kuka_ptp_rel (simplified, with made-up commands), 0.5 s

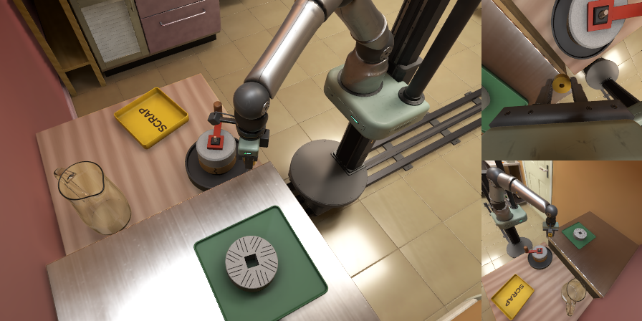R joints -3 37 23 76 -15 71 -117, 610 179 199, -1 -1 -100, -58 -81 1, 35. Torso joints 526. Base. Camera 858 595 944, -25 -48 -84, -88 48 0

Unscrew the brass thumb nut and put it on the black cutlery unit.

PTP_REL {A1 -5.43, A2 2.59, A3 -1.70, A4 0.90, A5 0.47, A6 -3.58, A7 13.57}
GRIP(0.0)
